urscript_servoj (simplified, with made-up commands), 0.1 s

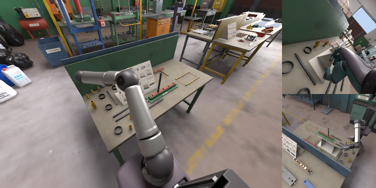R joints 5 57 42 59 95 -85 -81, 718 19 205, 3 -23 -97, 50 -84 21, 13, tips 18 27 106, 17 67 108, 6 44 74, -10 40 66, -21 39 60. Torso joints 624. Base. Head -31 45. Camera 13 112 753, 60 -37 -71, -52 -86 0
servoj([0.0869, 0.9865, 0.7365, 1.0353, 1.6635, -1.4872, -1.4205])
rq_move(221)
set_thumb([0.018, 0.027, 0.106])
set_index([0.017, 0.067, 0.108])
set_middle([0.006, 0.044, 0.074])
set_ring([-0.010, 0.040, 0.066])
set_little([-0.021, 0.039, 0.060])
set_torso([0.624])
set_base([0.000, 0.000, 0.0000])
set_head([-0.5423, 0.7844])

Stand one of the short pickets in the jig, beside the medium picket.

servoj([0.0325, 1.1724, 0.7405, 0.7233, 1.7545, -1.5759, -1.3515])
rq_move(220)
set_index([0.017, 0.067, 0.107])
set_middle([0.006, 0.043, 0.073])
set_ring([-0.010, 0.040, 0.065])
set_head([-0.5409, 0.7847])
